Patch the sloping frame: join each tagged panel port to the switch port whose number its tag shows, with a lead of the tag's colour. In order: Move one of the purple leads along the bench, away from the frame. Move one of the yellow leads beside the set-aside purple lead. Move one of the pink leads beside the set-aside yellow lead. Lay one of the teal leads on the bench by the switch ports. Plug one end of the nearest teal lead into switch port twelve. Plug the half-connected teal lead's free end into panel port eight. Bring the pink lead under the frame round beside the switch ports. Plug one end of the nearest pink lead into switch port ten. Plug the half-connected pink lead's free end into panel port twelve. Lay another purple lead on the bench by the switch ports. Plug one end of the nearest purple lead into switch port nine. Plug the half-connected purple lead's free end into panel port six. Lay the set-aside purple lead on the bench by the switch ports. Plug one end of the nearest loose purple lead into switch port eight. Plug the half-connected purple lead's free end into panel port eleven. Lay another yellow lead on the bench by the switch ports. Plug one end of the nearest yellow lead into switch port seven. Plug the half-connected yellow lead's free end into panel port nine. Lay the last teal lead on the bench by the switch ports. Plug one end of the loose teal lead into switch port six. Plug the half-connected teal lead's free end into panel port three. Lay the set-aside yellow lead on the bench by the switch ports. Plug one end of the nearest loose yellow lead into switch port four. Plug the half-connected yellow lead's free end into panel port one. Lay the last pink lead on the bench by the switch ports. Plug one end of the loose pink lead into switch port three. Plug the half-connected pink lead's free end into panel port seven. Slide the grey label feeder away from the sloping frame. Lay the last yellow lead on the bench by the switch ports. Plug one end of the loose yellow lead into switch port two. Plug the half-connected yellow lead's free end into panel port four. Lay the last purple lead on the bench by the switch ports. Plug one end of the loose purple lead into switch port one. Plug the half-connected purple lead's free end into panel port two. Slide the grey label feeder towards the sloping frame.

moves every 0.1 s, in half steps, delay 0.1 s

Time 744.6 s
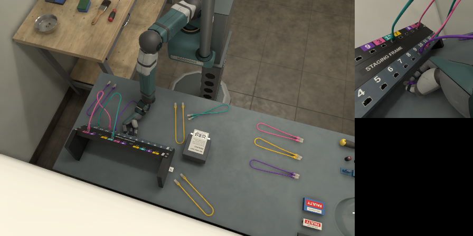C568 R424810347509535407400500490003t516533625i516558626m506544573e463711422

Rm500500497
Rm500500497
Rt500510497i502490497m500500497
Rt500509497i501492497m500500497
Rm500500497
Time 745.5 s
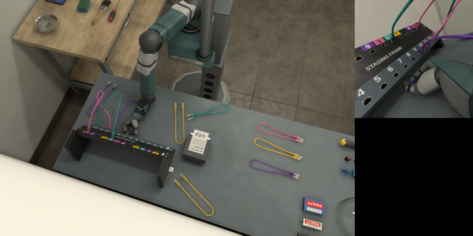C568 R424810347509535407400500490003t516534625i516558626m506545566e463711422

hold
R499498503
R500494509
R500492518500502500500
R498492528500504500500
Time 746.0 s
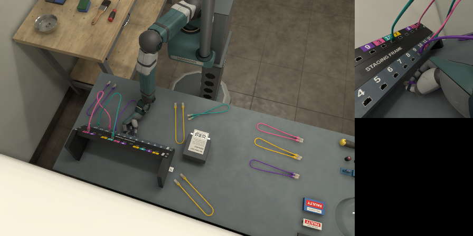C568 R424810348509535407400500491003t516533625i516558626m506545565e463710422

R498494534
R497492537500504500500
R497492537500504500500
R499492536500504500500
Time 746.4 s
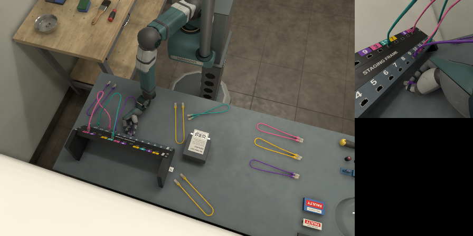C568 R423808354507535407400500493003t516533625i516558626m506545565e461707424

R506488532
R520476524504498500500
R535464514509494500500
R548450504513490500500
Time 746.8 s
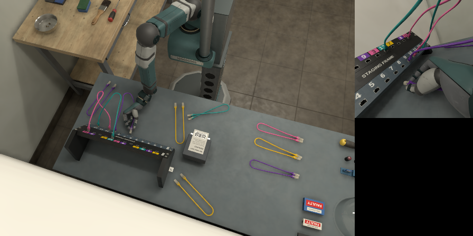C568 R425806361505537407400500495003t516533625i516558626m506545564e461703426

R548438495513490500500
R535426486511492499500t500510497i502491497m500500499
R520418482506494499500t500509497
R506418480
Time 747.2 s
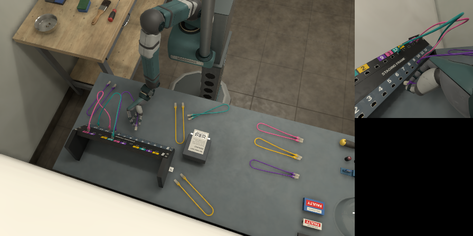C568 R433794361511544411401501488003t516533625i516558626m506545564e468688431

R499430483
R498446486500498500500
R498464492
R500484496
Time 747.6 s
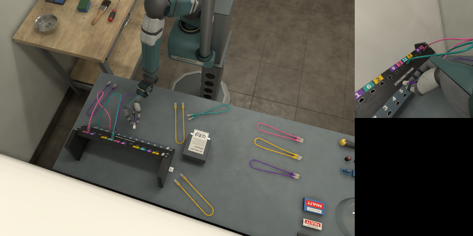C568 R434779357512545412401501487002t516534624i517558626m506545564e474676438

hold
hold
hold
hold
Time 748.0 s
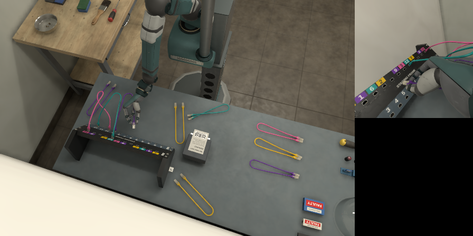C568 R434777356513546412401501486002t516534624i517558626m506545564e475675438

B495500500
B482500500
R502498499500500500500 B467500500
B453500500
